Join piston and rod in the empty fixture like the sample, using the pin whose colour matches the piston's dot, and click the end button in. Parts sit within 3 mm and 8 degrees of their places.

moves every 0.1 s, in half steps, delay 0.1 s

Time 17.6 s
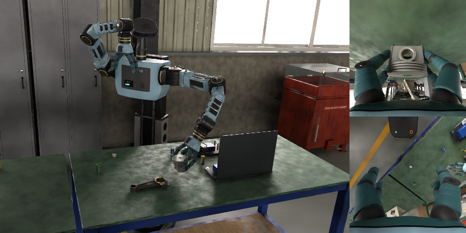C517 R439573682500600501591500459112t519434631i519566631m481566631r481434631e384536732 L518664608453584474549501413063t519539631i519460631m481459631r481540631e565590694

L555436563529410466500e527502560
L560448566535404469500e514502537
L564458568539402473500e508504520
L566466571543402478500e502500508
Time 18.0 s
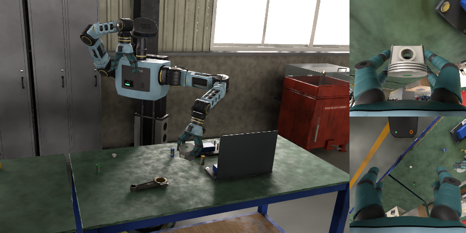C517 R439573682500600501591500459112t519434631i519566631m481566631r481434631e384536732 L527654618481594473584501446063t519539631i519460631m481459631r481540631e569591702

L570470578547402484500e502502508
L573472584550402490500
L580476592553402499500
L586480602553402503500
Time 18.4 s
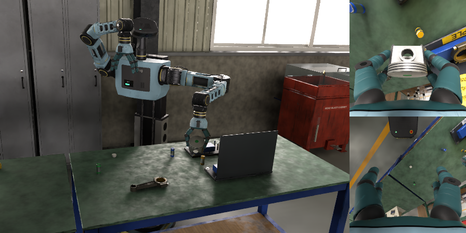C517 R439573682500600501591500459112t519434631i519566631m481566631r481434631e384536732 L539650630499600493600501498063t519539631i519460631m481459631r481540631e571591705

L592484612551402511500
L597486621550404517500e516514572
L598490622546404524500e514518580
L597492621542404531500e511506585
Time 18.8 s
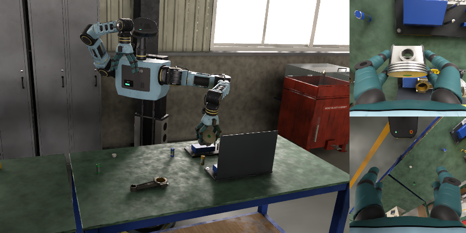C517 R439573682500600501591500459112t519434631i519566631m481566631r481434631e384536732 L553648648489598518587501550063t519539631i519460631m481459631r481540631e573593716

L591496614538404536500e509478582
L588496608533402540500e505462580
L587496600527402544500e501460575
Re502498496 L586496595520402544500e497474571
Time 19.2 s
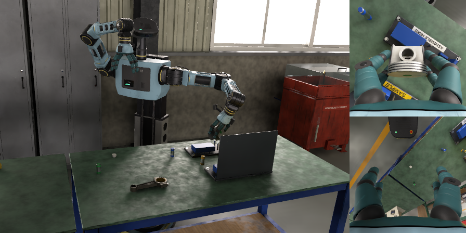C517 R439573682500600500591500459112t519434631i519566631m481566631r481434631e384536732 L567648666458588523549501587063t519539631i519460631m481459631r481540631e574589730

Re502500496 L584502594511404547500e493482569
L579508594506406548500e489486564
L572516586499412545500e492496554
L563524574496422537500e490502540
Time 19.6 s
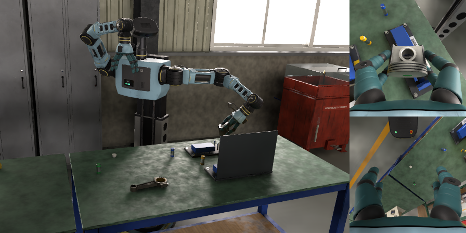C517 R439573682500600500591500459112t519434631i519566631m481566631r481434631e384536732 L580648680429571497497500600063t519539631i519460631m481459631r481540631e573587741

L543532555496444525500e496510525
L527538535497466514500
L511532517499484506500
L503524506
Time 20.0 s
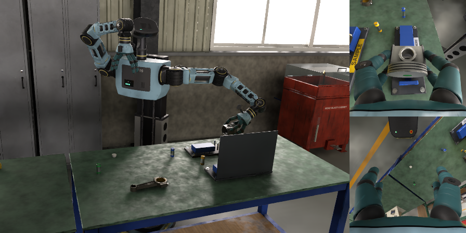C517 R439573682500600500591500459112t519434631i519566631m481566631r481434631e384536732 L587653688424559473466500594063t519539631i519460631m481459631r481540631e572589744

hold
L498506504
L498500504
hold
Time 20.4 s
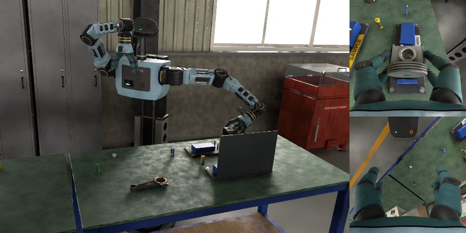C517 R439573682500600500591500459112t519434631i519566631m481566631r481434631e384536732 L587656688424559472465499594063t519539631i519460631m481459631r481540631e572590743

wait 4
L497496501
hold
hold
L497498501
hold
hold
L497512501497500501500
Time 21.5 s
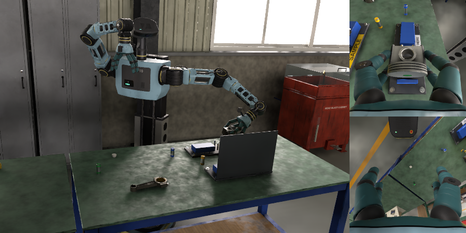C517 R439573682500600500591500459112t519434631i519566631m481566631r481434631e384536732 L587656688424559472465499594063t519539631i519460631m481459631r481540631e572590743

L497526501
L497536501
L499536502499500502500
L501532503
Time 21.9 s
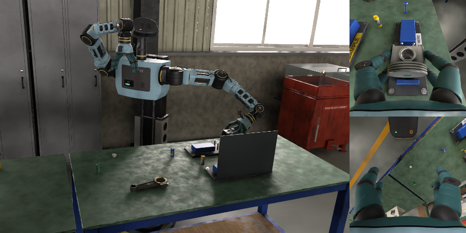C517 R439573682500600500591500459112t519434631i519566631m481566631r481434631e384536732 L587661688424558471465500594063t519539631i519460631m481459631r481540631e572593742

L501528503
L501526503
L499522502
L499518502
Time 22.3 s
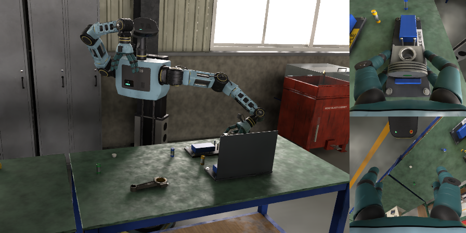C517 R439573682500600500591500459112t519434631i519566631m481566631r481434631e384536732 L587666688423558471465500594063t519539631i519460631m481459631r481540631e573596739

L499514502
L501514503
hold
hold
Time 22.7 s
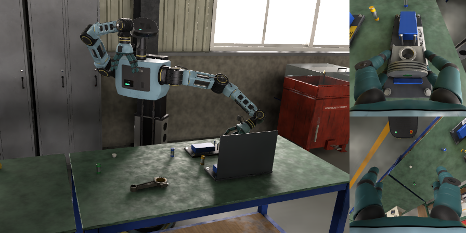C517 R439573682500600500591500459112t519434631i519566631m481566631r481434631e384536732 L587668688423558472465500594063t519539631i519460631m481460631r481539631e573598738

Li501531494m501529495r501471494
Li501531494m501529495r501471494
Li501531494m501530495r501471494
Li501531494m501530494r501471494
Li501531494m501530494r501471494
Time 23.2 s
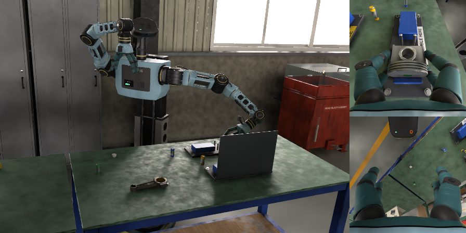C517 R439573682500600500591500459112t519434631i519566631m481566631r481434631e384536732 L587668688424558471465500594063t519539631i519460631m481460631r481539631e573598738

Lt500490499i501516498m501515498r501485498
Lt500501500i500501500m500500501r500501500
Lt500502500i500498500m500498500r500502500
Lt500504500i500496500m500496500r500504500
Lt500510500i500490500m500490500r500509500
Lt500516500i500484500m500485500r500515500
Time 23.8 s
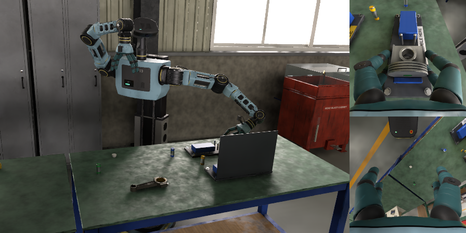C517 R439573682500600500591500459112t519434631i519566631m481566631r481434631e384536732 L587668688424558471465500594070t519543631i519457631m481456631r481543631e573598738

Lt500511500i500490500m500489500r500512500
Lt499505500m500495499r500506499
hold
Lr500499500
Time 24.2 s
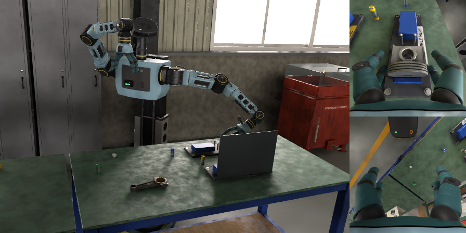C517 R439573682500600500591500459112t519434631i519566631m481566631r481434631e384536732 L587668688424558472465500594093t518555631i519445631m481445631r481554631e573598738

R487506507500506500500 L501486503501500494500t500499500
R466518514500516500500e470496518 L504464505507500483500
R434536526500532500500e439494534 L506440506510500472500
R401554538498550499500e411498553 L506420506513502462500e491406547
R375568547500562500500e395504566 L497404496514512457500e487398538
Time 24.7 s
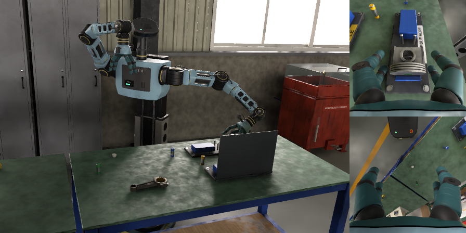C517 R433576684500600500586500450112t519434631i519566631m481566631r481434631e375535737 L589663688430566474465500594093t518554631i519445631m481446631r481554631e572587744

R364576552500570500500e392512576 L484394483511526454500e483396520
R362580551500572500500e396520581 L469386465509542453500e482398500
R362580551502572501500e403528585 L456384450507558452500e483406484
R360580550502572501500e410536588 L442380438505570453500e484418475
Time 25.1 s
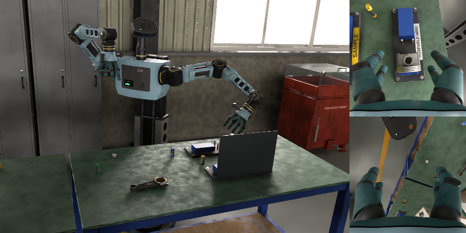C517 R412589692500600499561499421112t519434631i519566631m481566631r481434631e358538750 L587646685447584488479501598093t518554631i519445631m481446631r481554631e569570746

R359580552502572501500e417542589 L432376432500580453500e485430469
R361580553500572500500e419556589 L424374430495586454500e485442469
R360580555500572500500e418576586 L420374428489590456500e487454468
R361580553502572501500e420598582 L421378431483588459500e490466472
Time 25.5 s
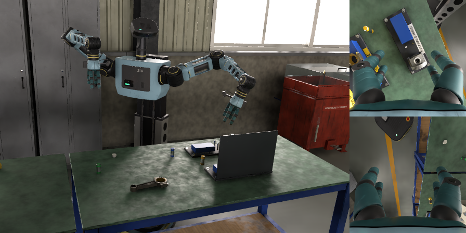C517 R390602699501600499525499403112t519434631i519566631m481566631r481434631e343547764 L577627675471595507523500597093t518554631i519445631m481446631r481554631e566560741

R359580552502574501500e428612584 L425382433479586462500e493476474
R359582552501574503500e439624585 L435398443480574469500
R358582554501574503500 L450420458482558479500
R360582555501574503500 L468446472486540488500
